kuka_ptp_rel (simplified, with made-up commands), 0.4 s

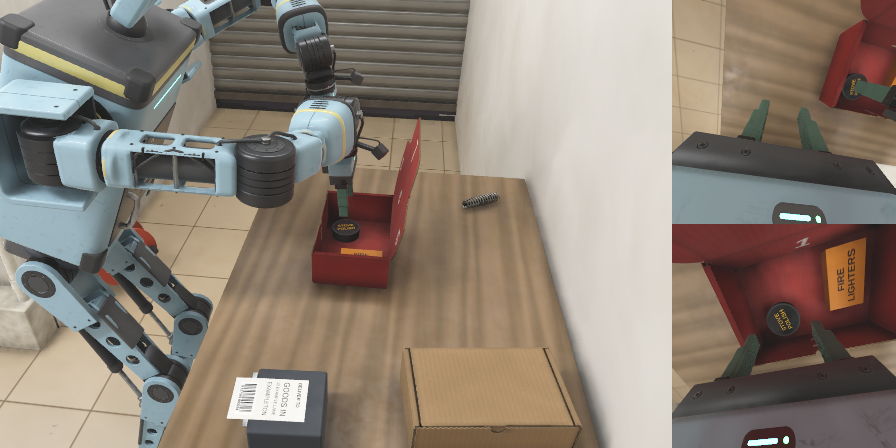R joints 110 5 -94 81 82 -84 81, 507 41 99, 8 -1 -100, -6 -100 0, 74. L joints 142 47 -122 122 90 -67 68, 460 218 163, 19 -1 -98, -5 -100 0, 41. Torso joints 428. Base. Camera 560 -1042 799, -6 82 -58, 100 7 1

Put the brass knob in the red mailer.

R: PTP_REL {A1 1.66, A2 14.29, A3 -0.07, A4 14.04, A5 -0.51, A6 -0.24, A7 -0.33}
R: GRIP(66.8)
L: PTP_REL {A1 -0.24, A2 0.10, A3 -0.15, A4 -0.01, A5 -0.19, A6 0.18, A7 -0.05}
SET_torso({t1 1.2})
